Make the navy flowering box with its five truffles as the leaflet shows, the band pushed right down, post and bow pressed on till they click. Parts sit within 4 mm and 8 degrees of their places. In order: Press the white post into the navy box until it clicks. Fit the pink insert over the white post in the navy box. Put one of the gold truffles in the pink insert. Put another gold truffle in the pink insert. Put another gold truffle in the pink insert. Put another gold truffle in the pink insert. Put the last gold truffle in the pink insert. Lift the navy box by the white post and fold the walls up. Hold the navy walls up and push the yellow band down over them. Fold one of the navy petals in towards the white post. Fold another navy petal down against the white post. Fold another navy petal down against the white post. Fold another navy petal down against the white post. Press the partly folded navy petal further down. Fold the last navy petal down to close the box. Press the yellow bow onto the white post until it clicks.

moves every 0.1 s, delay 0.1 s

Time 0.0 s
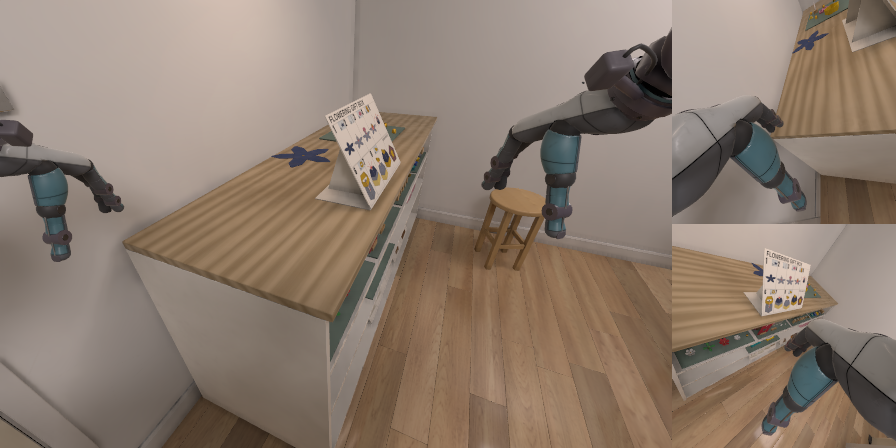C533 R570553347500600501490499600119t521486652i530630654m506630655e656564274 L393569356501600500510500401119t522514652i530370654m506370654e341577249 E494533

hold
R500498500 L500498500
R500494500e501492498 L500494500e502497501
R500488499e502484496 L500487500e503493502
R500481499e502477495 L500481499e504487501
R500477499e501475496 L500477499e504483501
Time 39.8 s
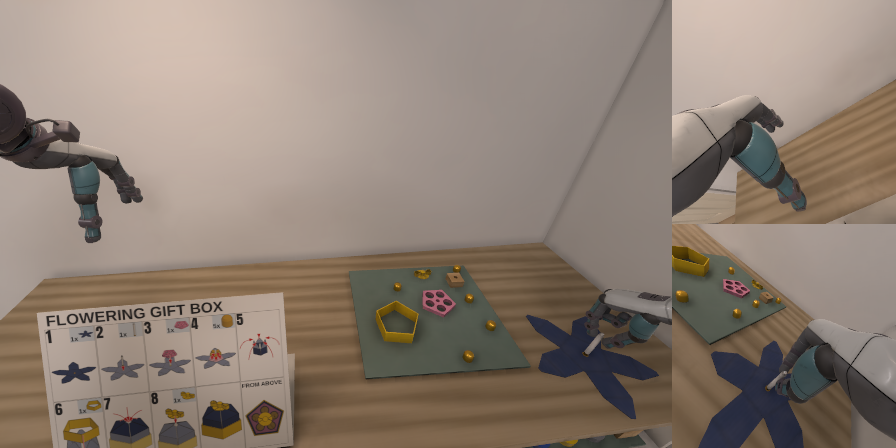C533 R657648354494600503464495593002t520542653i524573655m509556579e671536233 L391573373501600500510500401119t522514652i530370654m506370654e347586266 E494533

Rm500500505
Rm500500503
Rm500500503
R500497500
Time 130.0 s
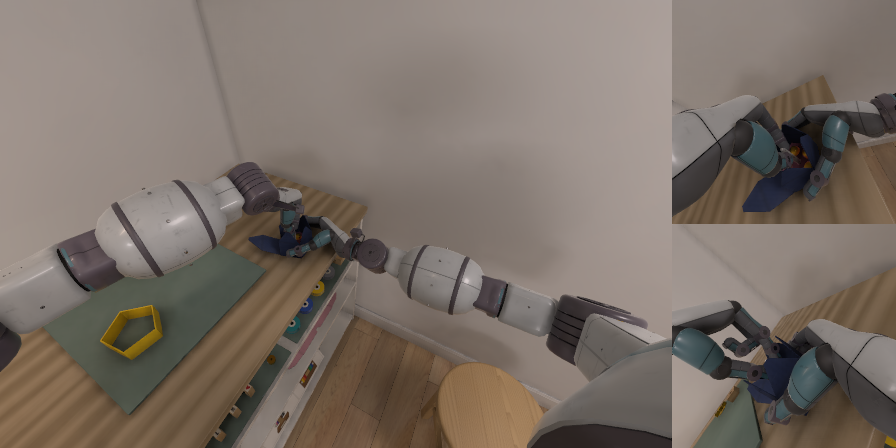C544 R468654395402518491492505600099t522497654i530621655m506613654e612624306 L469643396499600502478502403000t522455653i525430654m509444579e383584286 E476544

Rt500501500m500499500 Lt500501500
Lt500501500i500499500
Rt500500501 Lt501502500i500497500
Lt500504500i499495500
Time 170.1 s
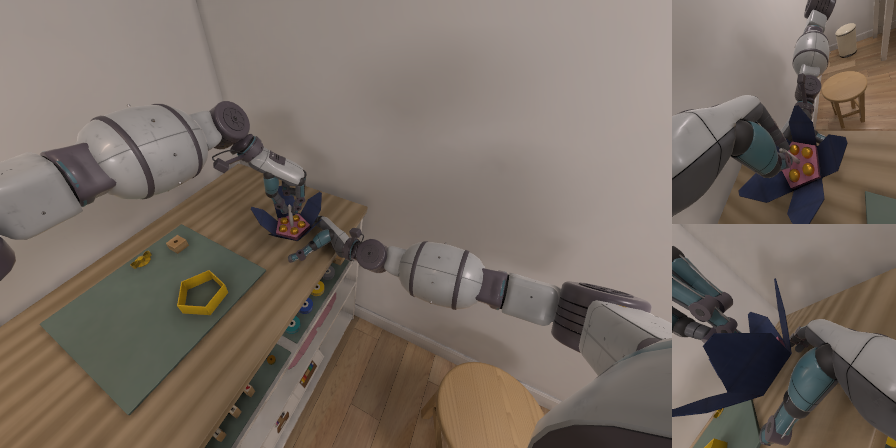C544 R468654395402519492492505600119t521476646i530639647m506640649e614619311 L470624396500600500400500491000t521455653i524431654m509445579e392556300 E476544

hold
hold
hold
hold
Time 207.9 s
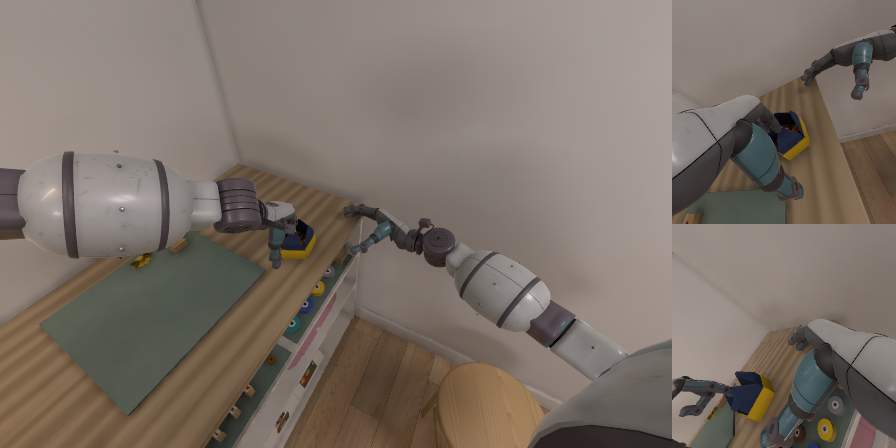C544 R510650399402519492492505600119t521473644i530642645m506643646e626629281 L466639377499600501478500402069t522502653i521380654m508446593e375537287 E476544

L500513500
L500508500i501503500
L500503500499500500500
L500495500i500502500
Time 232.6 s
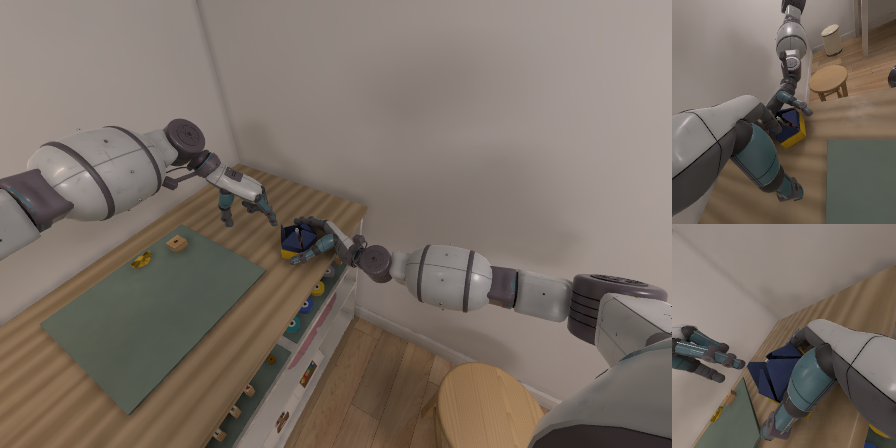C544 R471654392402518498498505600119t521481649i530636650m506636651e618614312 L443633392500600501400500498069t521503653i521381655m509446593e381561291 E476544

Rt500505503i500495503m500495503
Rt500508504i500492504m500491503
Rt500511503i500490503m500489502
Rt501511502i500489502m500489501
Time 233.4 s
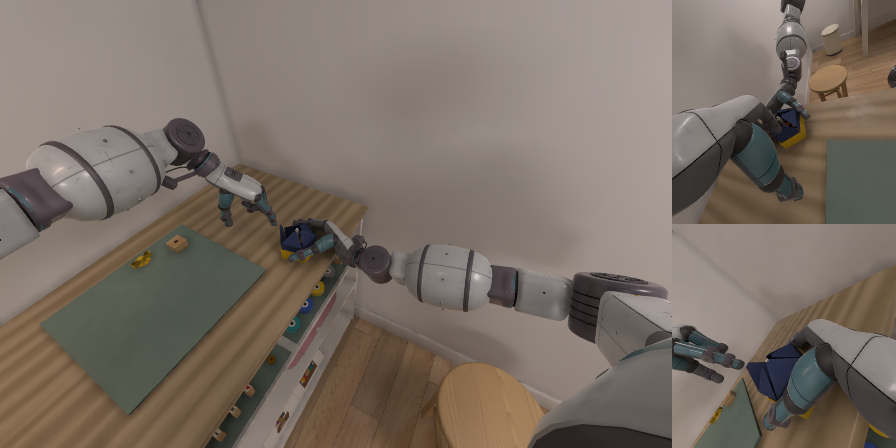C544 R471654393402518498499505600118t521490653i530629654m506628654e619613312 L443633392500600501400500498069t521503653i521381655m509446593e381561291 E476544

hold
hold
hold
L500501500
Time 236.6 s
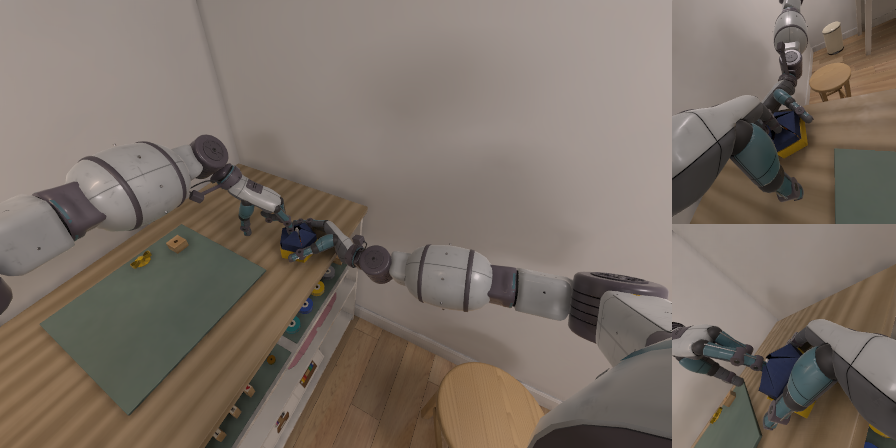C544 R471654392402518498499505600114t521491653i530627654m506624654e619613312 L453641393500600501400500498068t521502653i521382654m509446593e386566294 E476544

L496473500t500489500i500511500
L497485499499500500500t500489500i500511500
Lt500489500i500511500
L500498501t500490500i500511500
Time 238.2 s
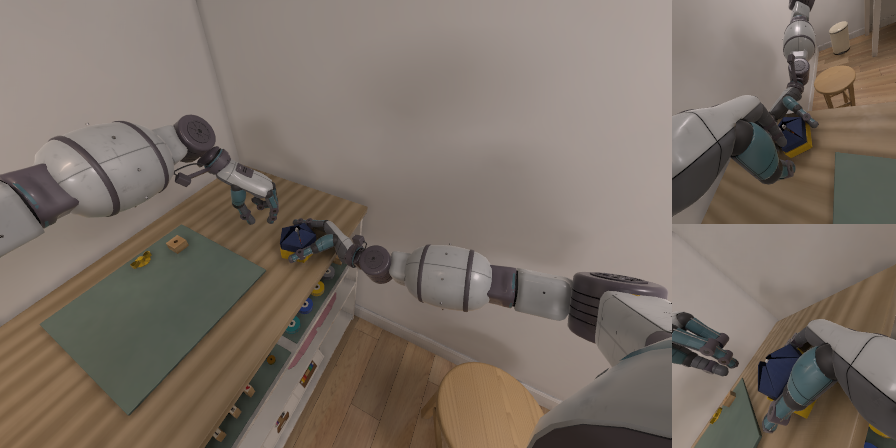C544 R471654393402518498499505600118t521489653i531631653m506624654e618613312 L449631392499600500400499491017t521468653i523417655m509446593e382560292 E476544

Rt500501500i500499500m500502500 L457504493500463500500t500499500i500499500m500500499e456485462
Rt500499500m500503500 L450504492501458500500i500499500e455479457
R503499500t500496498i500503498m500507499 L450504491501457499500t500501500i500499500e461475458
R507499500t500492496i499512494m500510497 L453503492501459499500m500500501e470470465
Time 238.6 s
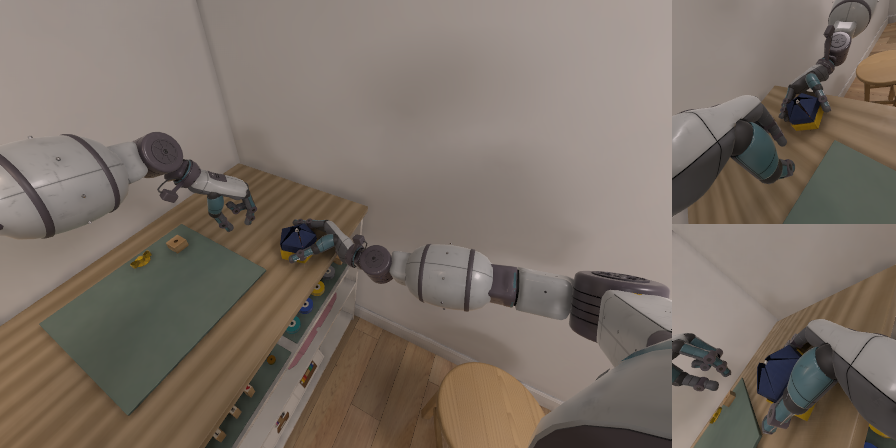C544 R471653392402518498499505600119t521486652i531628654m506627655e619613313 L432632390499600500418499443015t521467653i523417654m509446592e367554279 E476544

R513499501t501487493i499515492m500511495 L457504493501462500500e478468473
R519500501t500488493i499516491m500509495 L460505493501465500500e484469479
R524498503t500495497i500511494 L462504494500467500500e487479481
R527496503i501505496 L463502495500468500500e487498480
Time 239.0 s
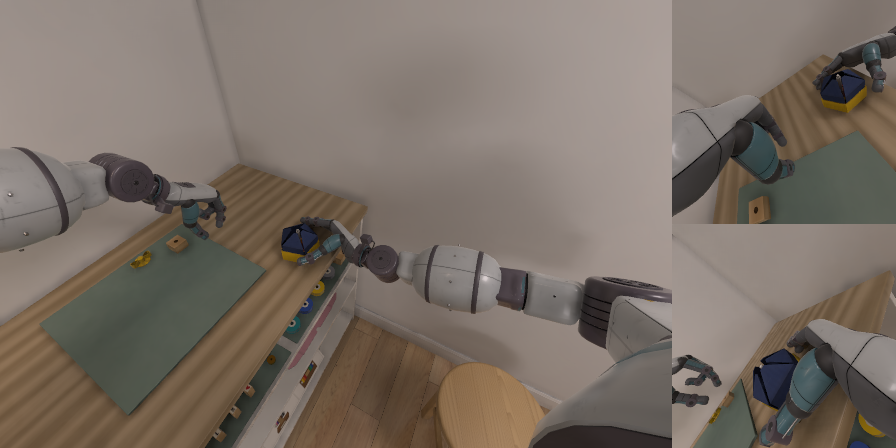C544 R477653393402518498499505600119t521474645i529642648m506639649e622613309 L415634387500600500457500410015t521467653i523418654m509446593e357543268 E476544

R528497502t500502501i500497500 L465504495500470501500e487518479
R529497503t502501500i500496501 L466504495501471501500e487528479
R532497504t500501500 L465503495501470501500e490524482
R541498504e497541443 L458505493500464501500
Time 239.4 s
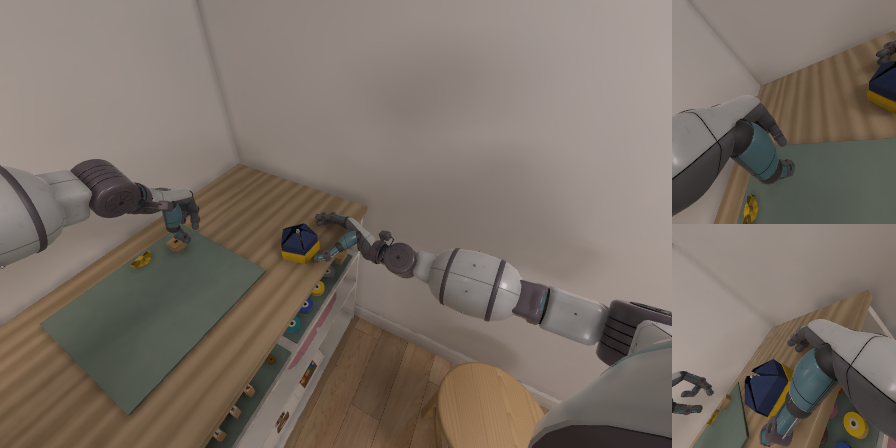C544 R489652394402519498499505600119t522475645i530641647m506640649e627617299 L401635386501600500497500400015t521467653i523418654m509446593e352547260 E476544

R548496505t499500500e499531448 L451504493499458502500
R548495505e503517461 L447505492499454502500
R541497504e504509473 L446508492499453502500
R529497503e503505482 L448508493500455502500
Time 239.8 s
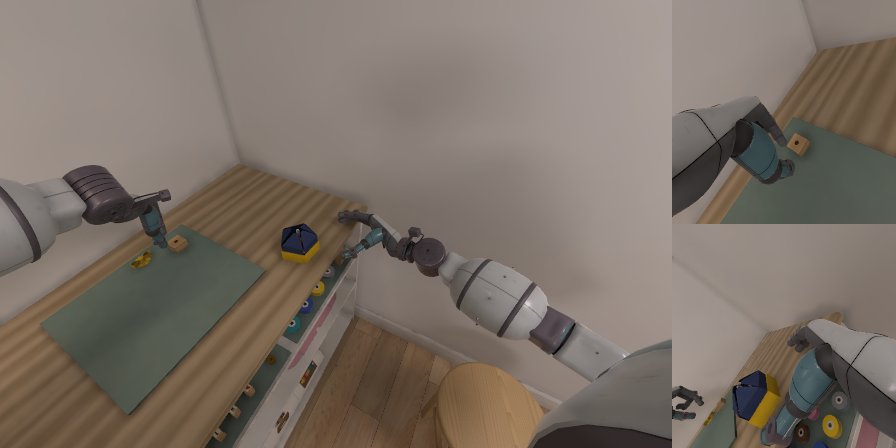C544 R505651395402519498499505600119t521476646i530641647m506640649e628628281 L384637383501600500545499411015t521467653i523418654m509446593e350551256 E476544

R518498502e501503490 L452511494500459502500
R508500501e500503495 L463516495499467502500
Re499502499 L473519496499476502500
L485517498499487501500
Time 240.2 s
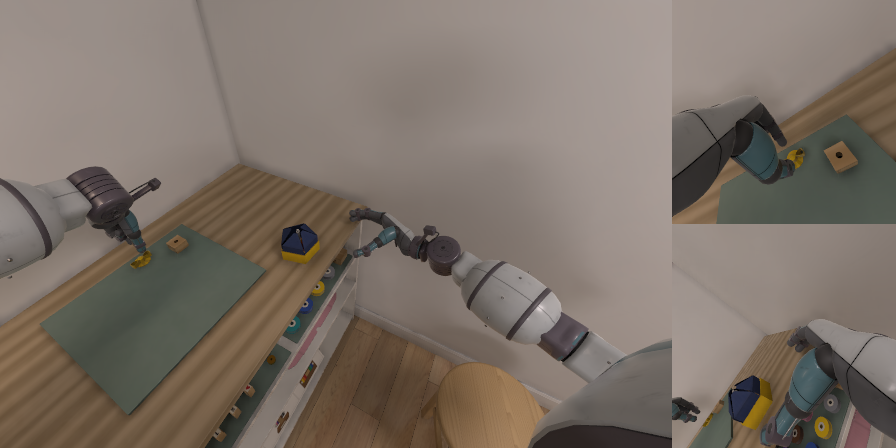C544 R514650396402519498499505600119t521476646i530641647m506640649e629629275 L365641381501600501586500448015t521467653i523418654m509446593e352555259 E476544

L494514499499494501500
L498508499
hold
hold
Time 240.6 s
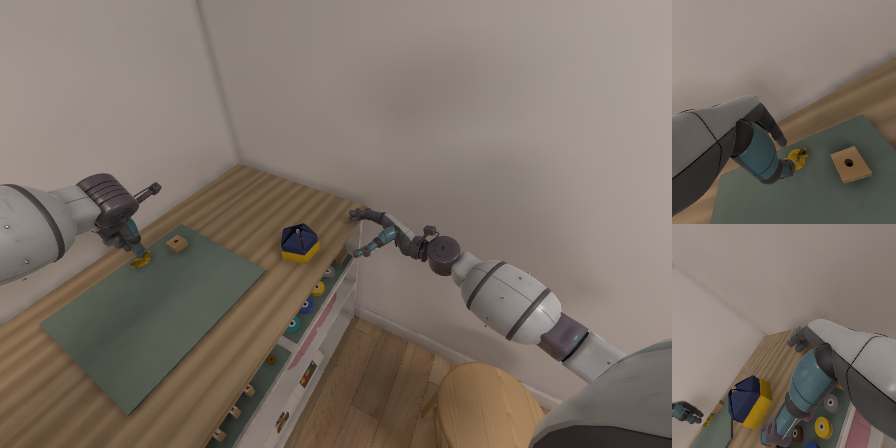C544 R514650396402519498499505600119t521476646i530641647m506640649e629629275 L361646380500600500591500460015t521467653i523418654m509446593e354558262 E476544

hold
hold
L500504501t500497500i500501500
L500507501t500496500i500503500
L500513501
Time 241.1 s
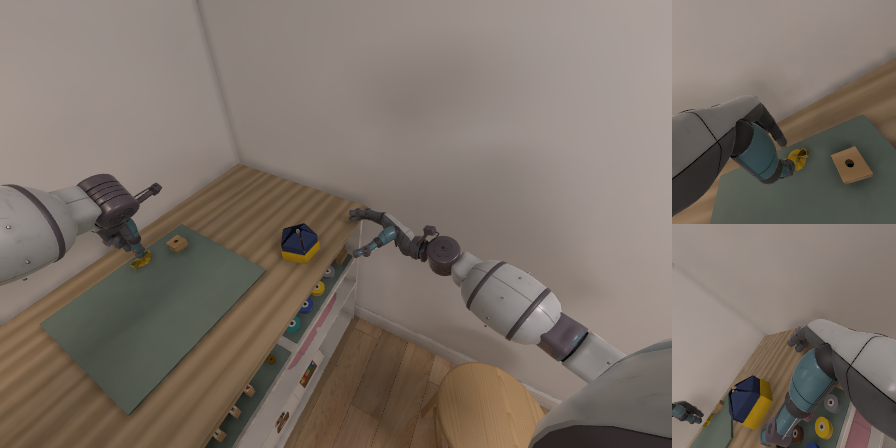C544 R514650396402518498499505600119t521476646i530641647m506640649e629629275 L361647380500600500591500460014t521466653i523418654m509446593e354558262 E476544

L499516502t500496500
L500516501t500497500i500503500
L500512501t500497500
Lt500497500
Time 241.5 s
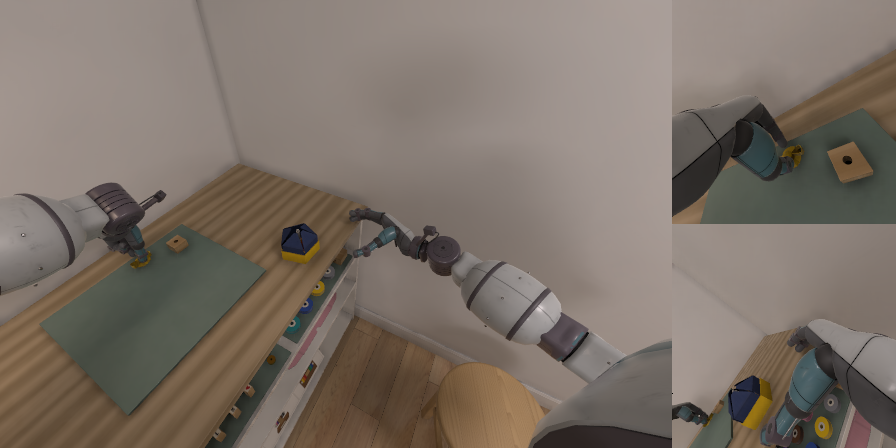C544 R514650396402519498499505600119t521476646i530641647m506640649e629629275 L361653381500600500591500459007t522461653i523421654m509446593e355562263 E476544

Lt500497500i500503500
Lt500502500
Li500503500
Li501503500
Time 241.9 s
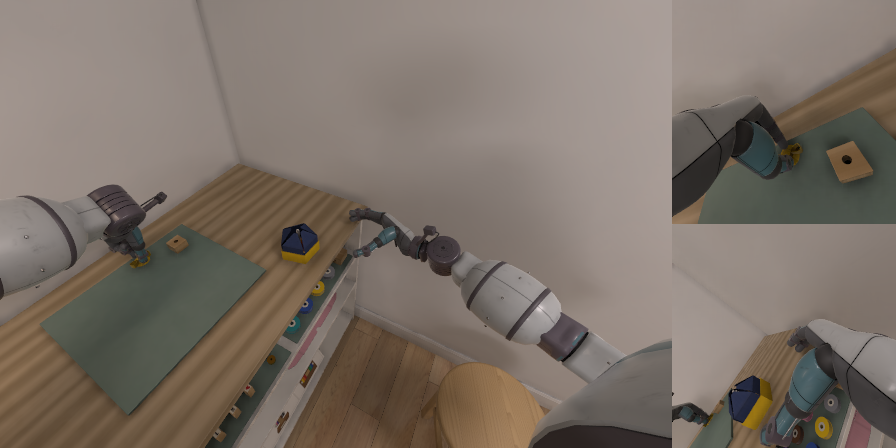C544 R514650396402518498499505600119t521476646i530641647m506640649e629629275 L361654381500600500591500459005t522460653i524424654m509446593e356562263 E476544

Lt500501500i500503500
Li500503500
Li500503500
Li500503500
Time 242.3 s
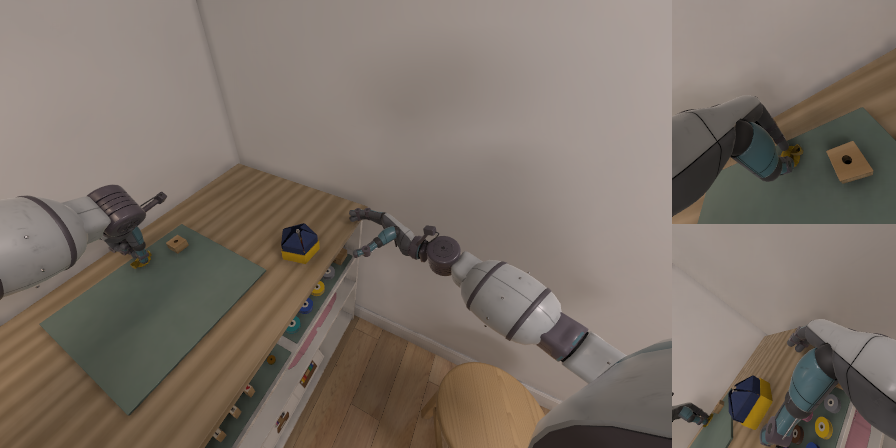C544 R514650396402518498499505600119t521476646i530641647m506640649e629629275 L361654381500600500591500459005t521462653i524428655m509446593e356562263 E476544

Li500504500
Lt500497500i500501500m500500499
Lt501494498i501504498m500500497
L500501500t501490497i501507497m500501496
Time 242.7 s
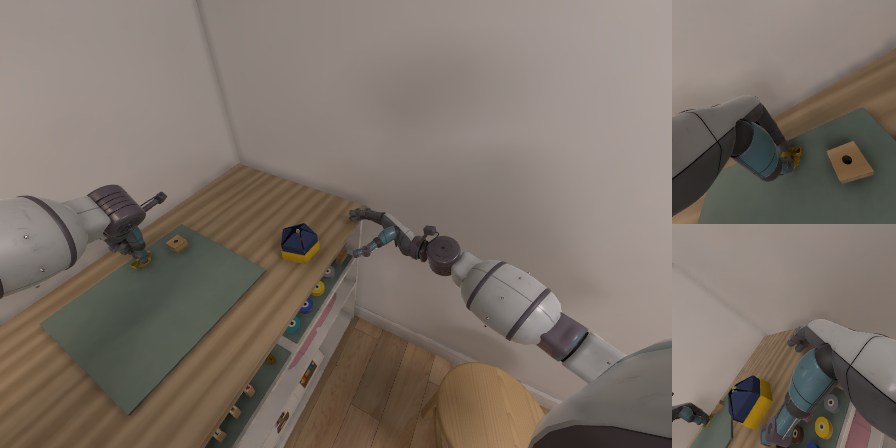C544 R514650396402518498499505600119t521476646i530641647m506640649e629629275 L361654381500600500591500460004t521462653i524429655m509446593e356562263 E476544

Lm500500496
Lm500500496
Lm500500496
L500498500t500495499i501505498m500500496
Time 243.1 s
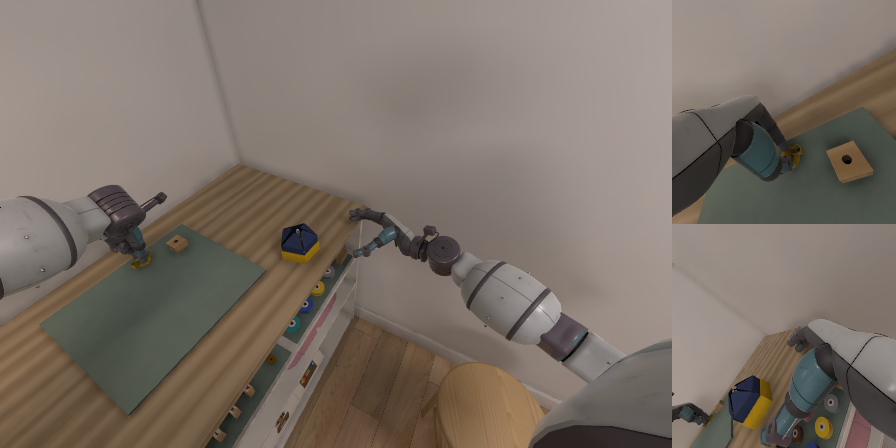C544 R514650396402518498499505600119t521476646i530641647m506640649e629629275 L361654381500600500591500459002t522460652i524430654m509446588e356562263 E476544

L500493500t500496500i500504499m500500496
L502484501
L507473502e497485499
L515461502e498480501
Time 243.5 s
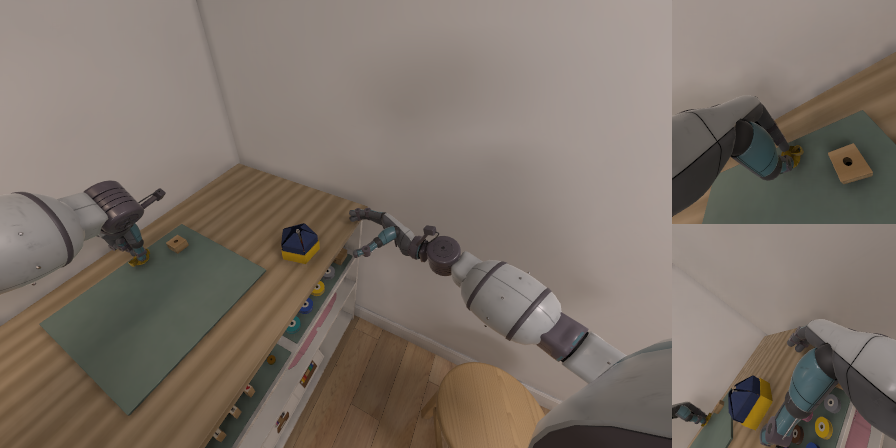C544 R514650396402518498499505600119t521476646i530641647m506640649e629629275 L361650381500600500591500460002t521460653i524430654m509446583e355561262 E476544

L523453503500501500500t501494499i501505499m500499501e499477502
L531451504500502500500e501478506
L540459505t500496499i500503499e505481511
L549470506499502500500t499502501i499496502m500501506e510487517
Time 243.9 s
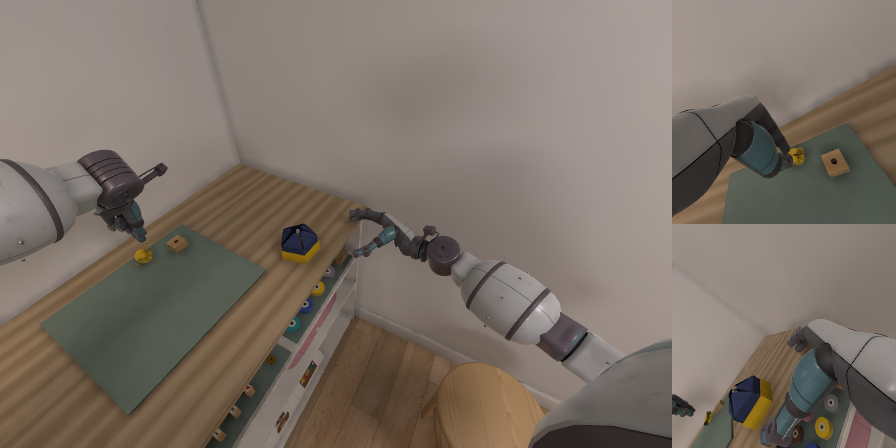C544 R514650396402518498499505600119t521476646i530641647m506640649e629629275 L371632382500600501591501458000t522455652i525434654m509445584e354553263 E476544

L539483506t499500501i499499502m500501509e510493515
L519496503499501500500t500498501i500500501e506498508
Lt500495500i501504500
L498500500t500495500
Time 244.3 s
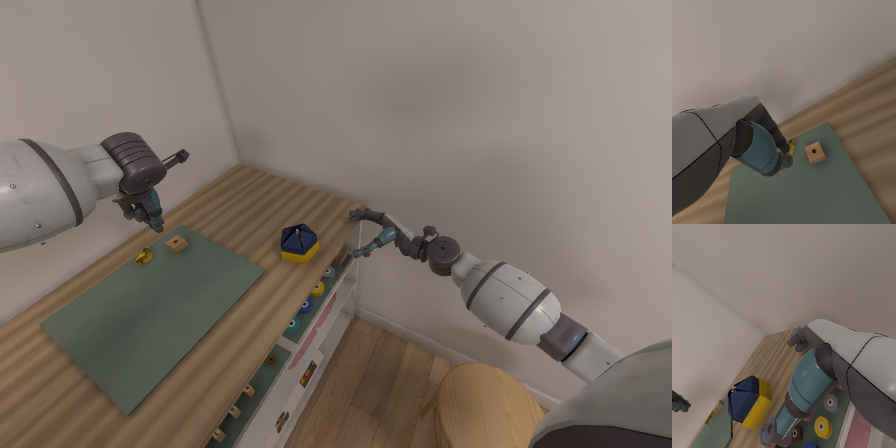C544 R513650396402518498499505600119t521476646i530641647m506640649e628630275 L383626383499600500590501457000t522454653i525434655m509446593e357550268 E476544

Lt500495500
Lt500497499i500505499m500500499
Lt501493498i501508498m500500497
Lt500496499i500504499
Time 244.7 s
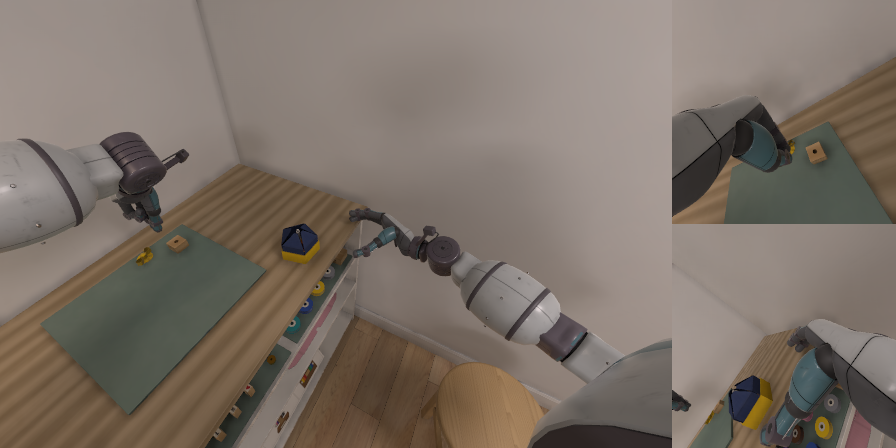C544 R513650396402518498499505600119t521476646i530641647m506640649e628630275 L383626383500600500590500457000t521451654i525435655m509446593e358550268 E476544

Lt500495499i500504499m500500496
L497502500500498500500t500497499i500501500m500500498
L492505500500496500500t500505499i499494500m500500501
L484510500500491500500t500513500i498485501m500500504
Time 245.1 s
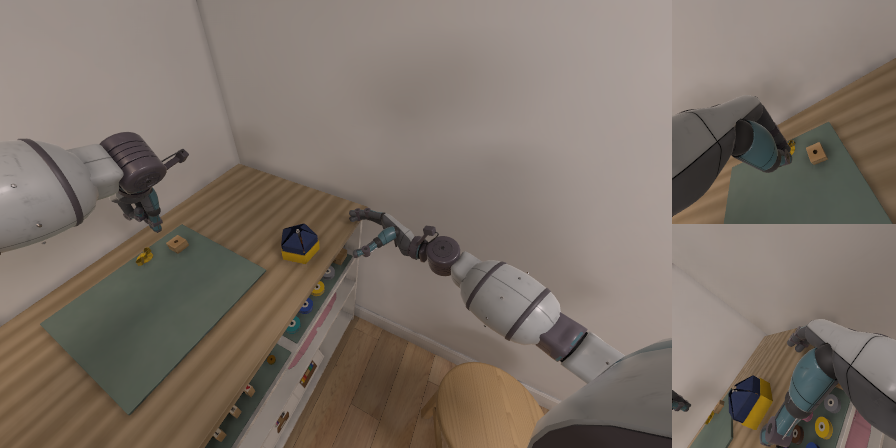C544 R514650396402518498499505600119t521476646i530641647m506640649e628630275 L383627384500600500591500458000t521451654i525435655m509446589e358550268 E476544

L473516500500485500500t500515500i498482500
L465523501500480500500t500510500
L461528501500477500500i499493499e509515510
L465531500500479501500e510515511
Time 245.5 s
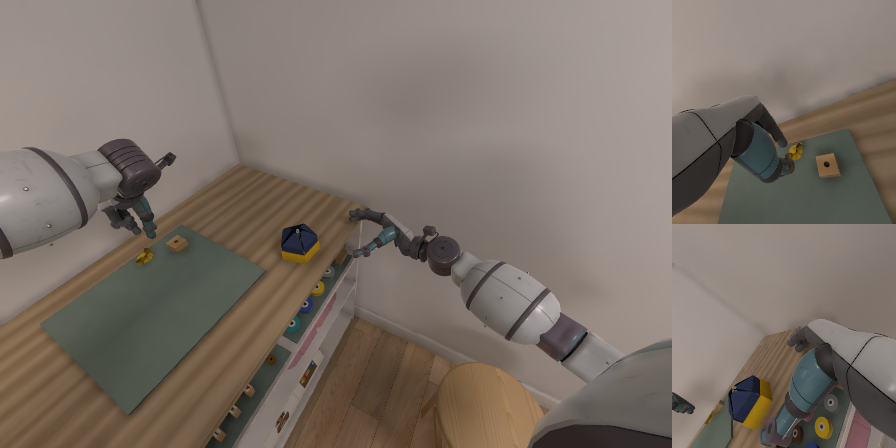C544 R513650396402519498499505600119t521476646i530641647m506640649e628630275 L371634384501600500598499479013t521465653i523418655m509446593e359554270 E476544

L473529500500484501500e510515510
L485525500500491501500t500501500e508514507
L493518500501496501500e505509504
L498511500
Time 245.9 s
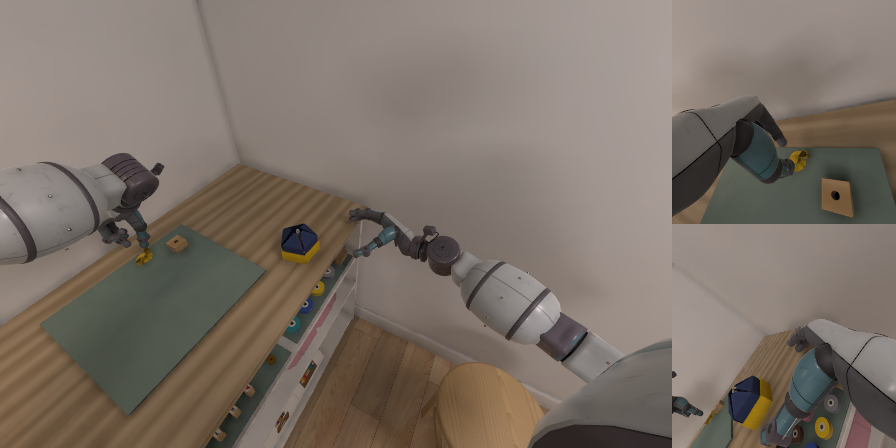C544 R514650396402519498499505600119t521476646i530641647m506640649e629630275 L362645384500600500600500498014t521466653i523418655m509446593e363560273 E476544

L500505500
hold
hold
L500503500t500497500i500503500
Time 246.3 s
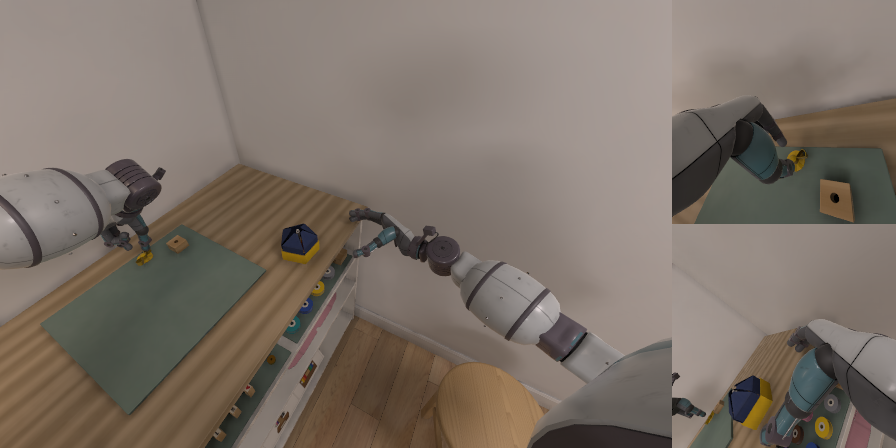C544 R513650396402518498499505600119t521476646i530641647m506640649e628630275 L362647384500600501600500499014t521466653i523418655m509446593e363562274 E476544

L500508500i501504499
L500515500t500494499i501508498m500500497
L500519501t500499500i500503500m500500501
L500517501t500497501i500503501m500500501
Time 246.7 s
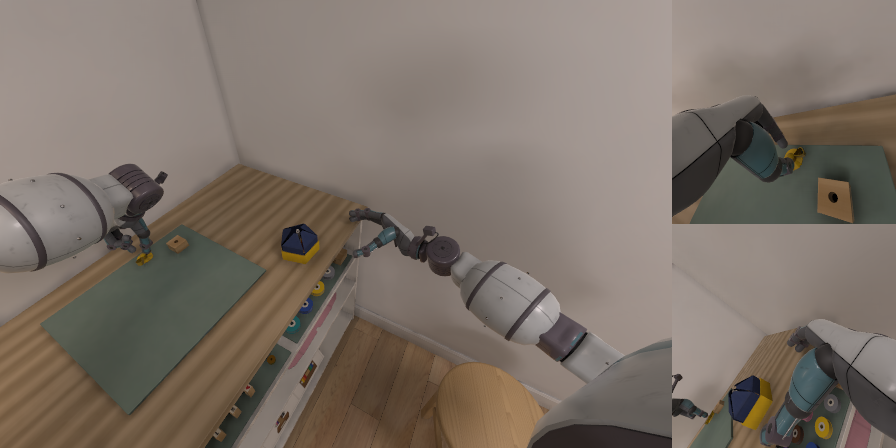C544 R513650396402518498499505600119t521476646i530641647m506640649e628630275 L361651384500600501600500499007t521462653i524423654m509446591e364563274 E476544

L500512501t500498501
R500500500 L500505500t500496500i501505500
Lt500494500i501506500
Lt500494500i501506500
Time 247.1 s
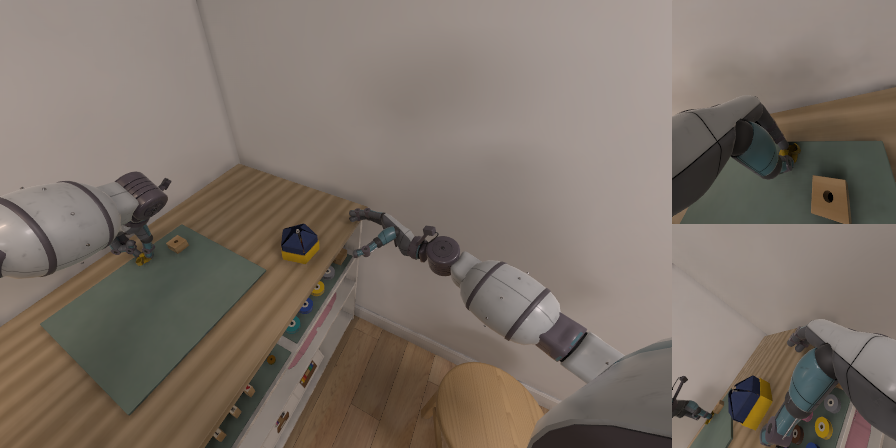C544 R513650396402518498499505600119t521476646i530641647m506640649e628630275 L362655384500600501600500499004t521460654i524425655m509446593e365566275 E476544

L500501500499499500500t500497499i500503499
L500501500t501494497i501506497m500500498
L500501500500500500500t501490496i501509496m500501496
hold
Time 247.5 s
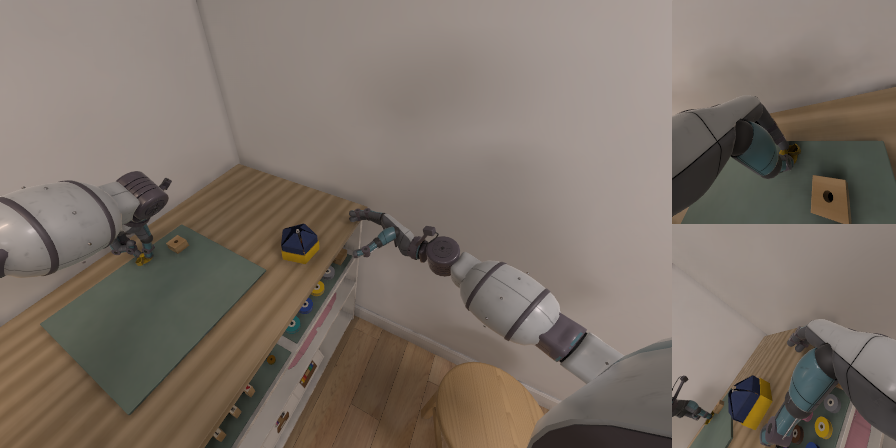C544 R513650396402518498499505600119t521476646i530641647m506640649e628630275 L362655384500600500600500500002t521459653i524427655m509446592e366566275 E476544

Lm500500496
L500497500m500500496
L501492500m500500496
L504482501m500500496
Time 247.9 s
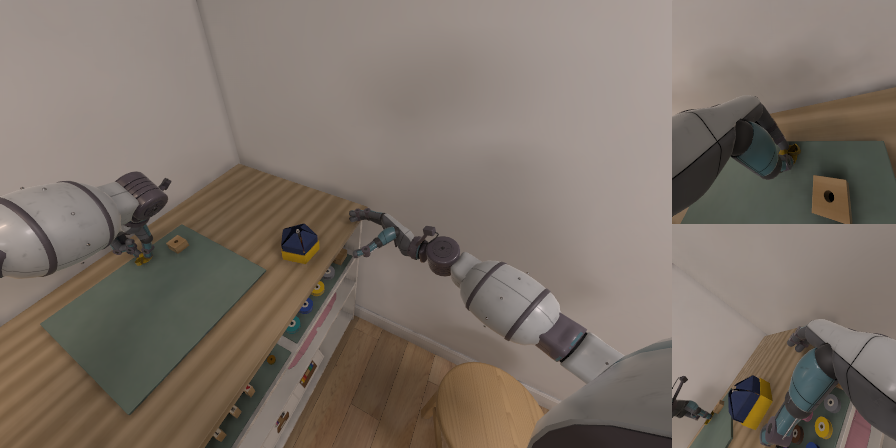C544 R513650396402518498499505600119t521476646i530641647m506640649e628630275 L362654384500600501600500499001t521458653i524427655m509446587e365566275 E476544

L508471501500501500500e496483500
L515459502500503500500m500500496e495477500
L524451502499504500500e496474501
L534453503499505500500m500500497e500477504
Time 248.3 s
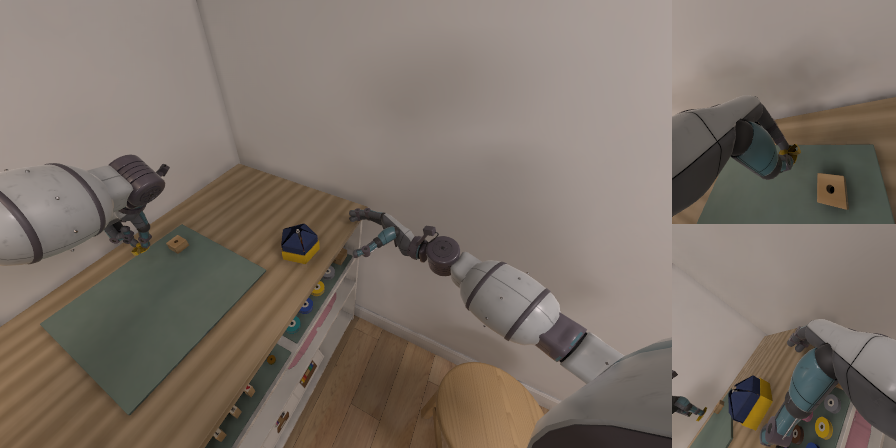C544 R514650396402518498499505600119t521476646i530641647m506640649e628630275 L366642385499600501600501497001t521458653i524427655m509446582e364560274 E476544

L542460504499506500500m500499498e504481507
L550473505499507500500e508487511
L557485506499508500500m500498498e512493515
L562495506499509500500e516498518
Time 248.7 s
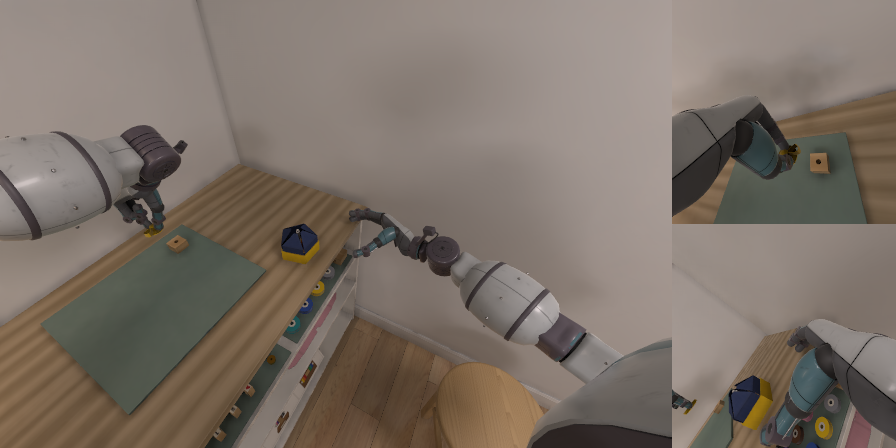C544 R513650396402518498499505600119t521476646i530641647m506640649e628630275 L383627386499600501599501488001t521458653i524427655m509445580e364553277 E476544

L565497507500510500500e519499520
L566499506500510499500e521500522
L566501505499510499500e523502523
L565500506500509500500e525502523
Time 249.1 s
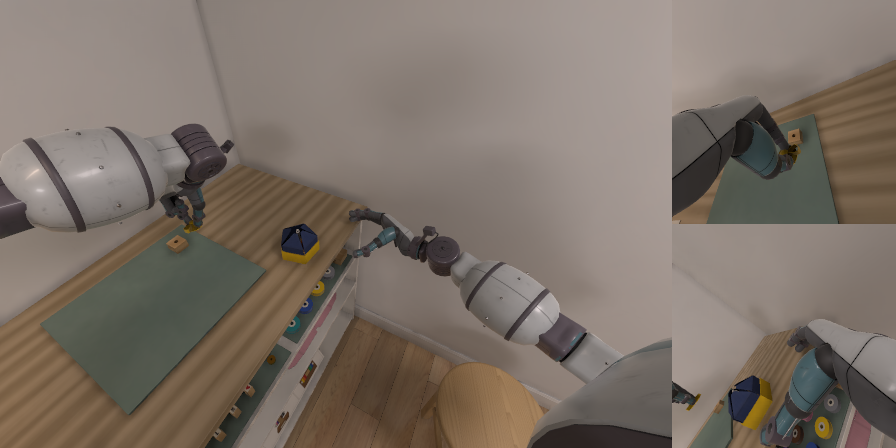C544 R513650396402518498499505600119t521476646i530641647m506640649e628630275 L409627388499600501597501475002t521458653i524427655m509444579e372552284 E476544

L566499507500509500500e528502524
L566500506500510500500e530502524
L566500506499510500500e532502524
L566499506500510500500e534501524
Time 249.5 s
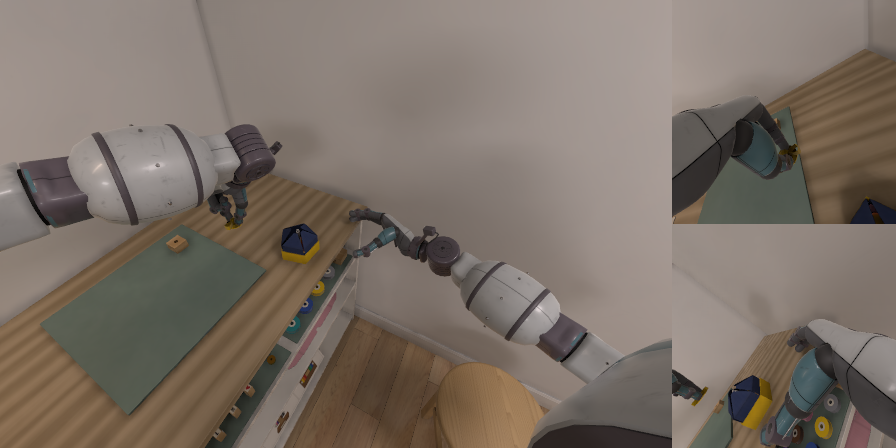C544 R513650396402518498499505600119t521476646i530641647m506640649e628630275 L436626390499600501592502462002t521458653i524427655m509444579e383553294 E476544

L566501505500510499500e535503523
L562500505500509499500e535502521
L555500505500508500500e533501518
L544500504500506500500
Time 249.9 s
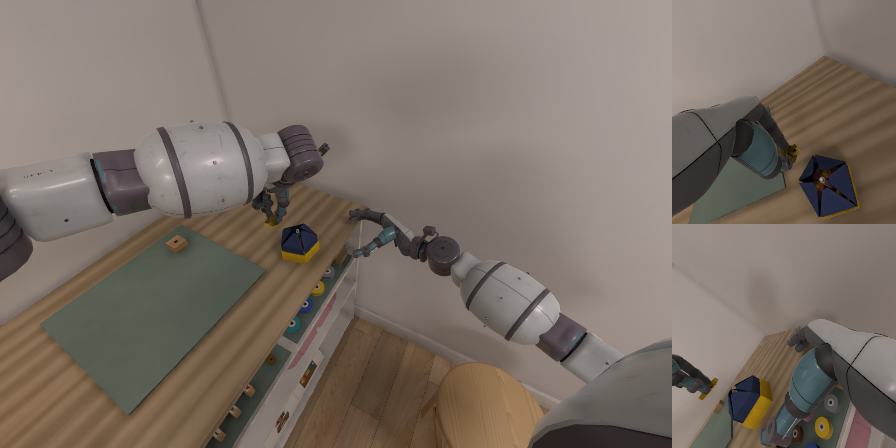C544 R513650396402518498499505600119t521476646i530641647m506640649e628630275 L462626392499600500587501450002t521458653i524427655m509444579e397554303 E476544

L530501503500505500500
L516500501
L506500500
hold
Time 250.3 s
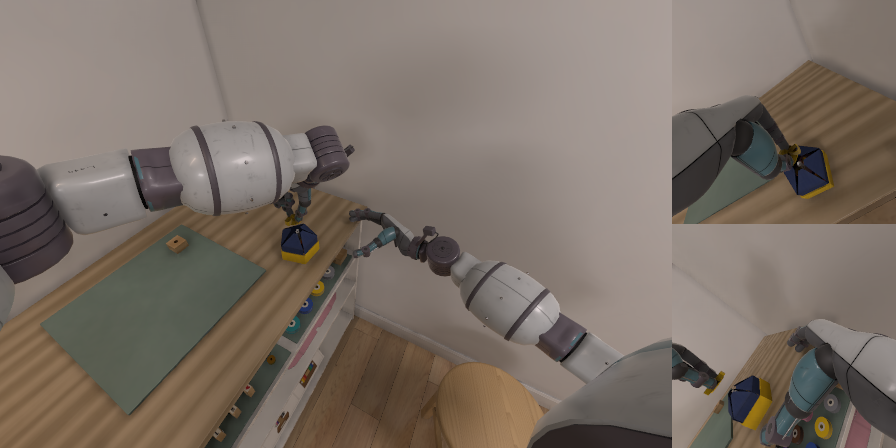C544 R513650396402518498499505600119t521476646i530641647m506640649e628630275 L472627393498600500584502446002t521458653i524427655m509444579e405554307 E476544

hold
hold
L500501500
L501504500501500500500
L501506500
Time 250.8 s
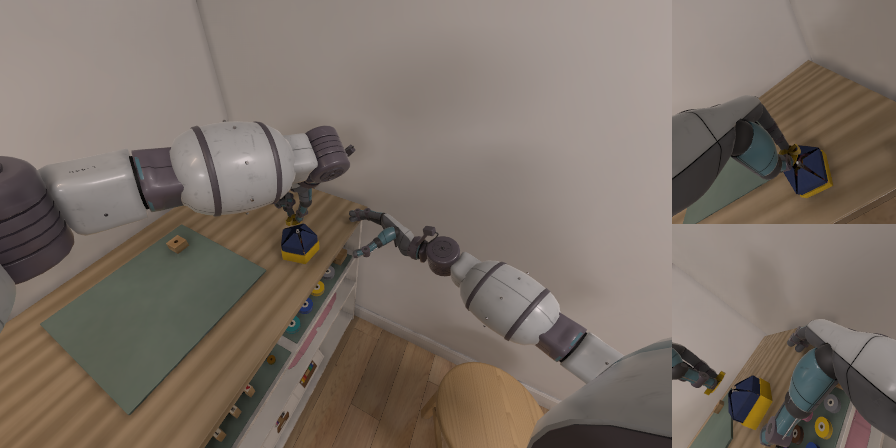C544 R513650396402518498499505600119t521476646i530641647m506640649e628630275 L473627393499600501584501446002t521458653i524427655m509444579e406554307 E476544

L501506499501499500500
L501505500
L501506500501499500500
L501506500501499500500
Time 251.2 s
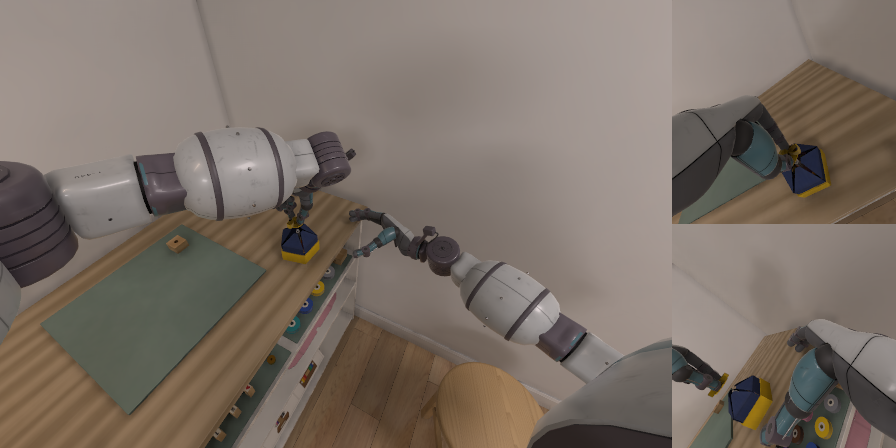C544 R513650396402518498499505600119t521476646i530641647m506640649e628630275 L473629392499600502584502446002t521458653i524427655m509444579e406556307 E476544

L501506499
L501506499501499500500
L501507500t502491498e500501500
L500507500
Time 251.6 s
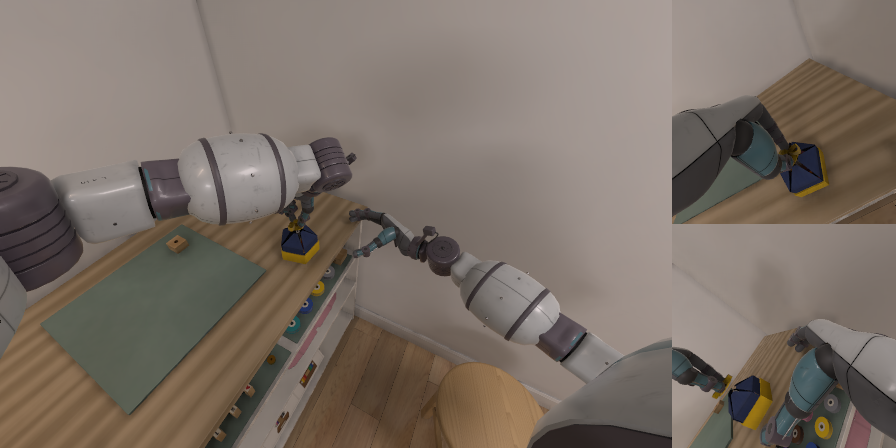C544 R513650396402518498499505600119t521476646i530641647m506640649e628630275 L474632392499600503585503448002t521458653i524427655m509444579e407558307 E476544

L500506500
L500506500
L500506500
L500506500
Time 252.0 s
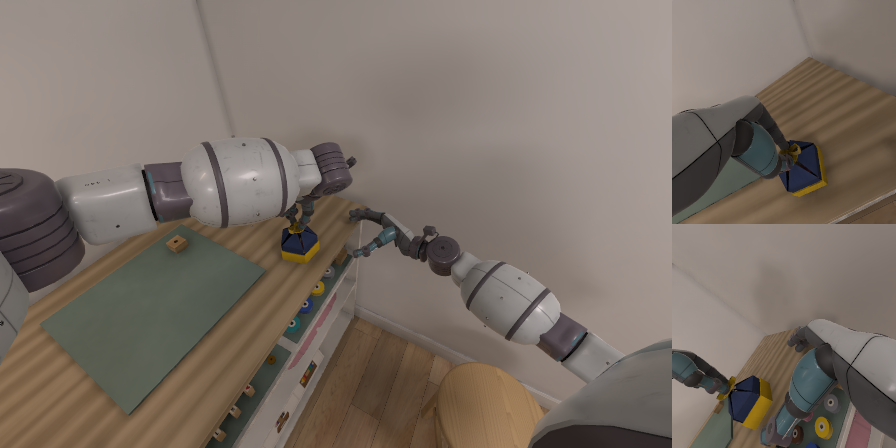C544 R514650396402518498499505600119t521476646i530641647m506640649e628630275 L474634392499600503585503448002t521458653i524427655m509444579e407558307 E476544

L500506500
L500506500
L500506500
L500505500
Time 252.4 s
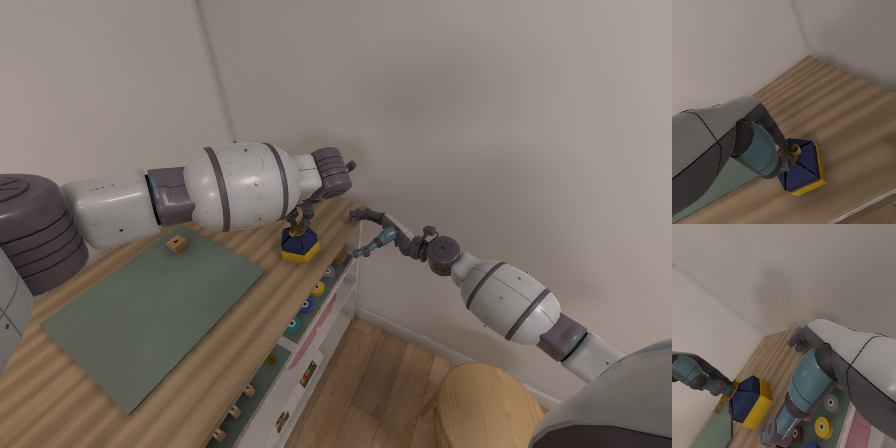C544 R513650396402518498499505600119t521476646i530641647m506640649e628630275 L474636392499600503585503448002t521458653i524427655m509444579e407560307 E476544

hold
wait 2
L500503500
L500506500
L500508500
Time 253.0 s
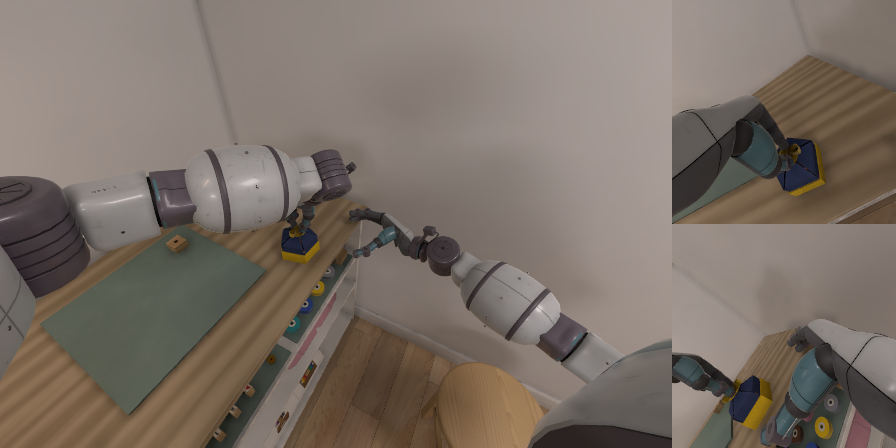C544 R513650396402518498499505600119t521476646i530641647m506640649e628630275 L474637393499600503585503448002t521458653i524427655m509444579e407561307 E476544

L500510500500500499500
L500512500
hold
L500512500
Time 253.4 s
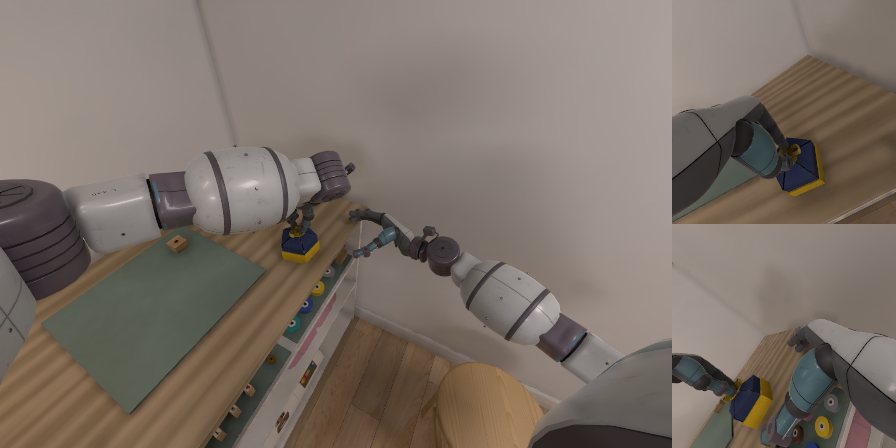C544 R513650396402518498499505600119t521476646i530641647m506640649e628630276 L474638393500600504585503448002t521458653i524427655m509444579e407562308 E476544

L500513500
hold
hold
L500514500
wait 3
L500513500
hold
hold
L500502502500500500500
hold
hold
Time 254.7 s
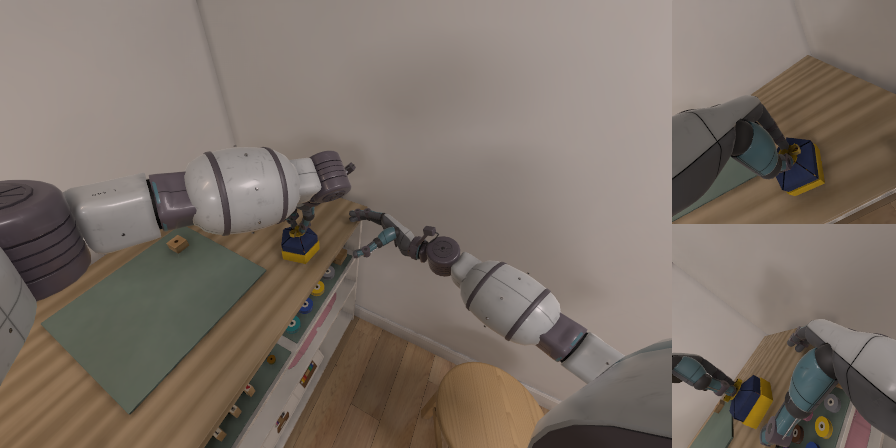C544 R514650396402518498499505600119t521476646i530641647m506640649e628630276 L474637393500600505585503448002t521458653i524427655m509444579e407562308 E476544

hold
hold
L500500500
hold
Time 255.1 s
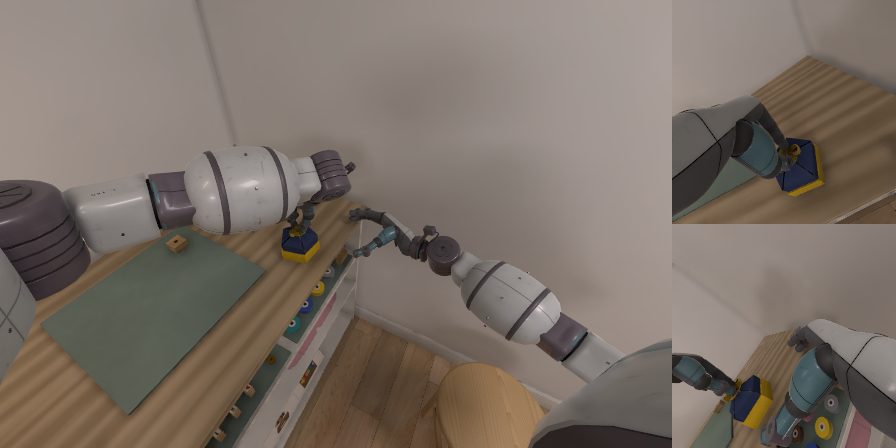C544 R513650396402518498499505600119t521476646i530641647m506640649e628630275 L474637393500600505585503448002t521458653i524427655m509444579e407562307 E476544

hold
hold
hold
Lt501493498i501508498
Lt500497499i500503499
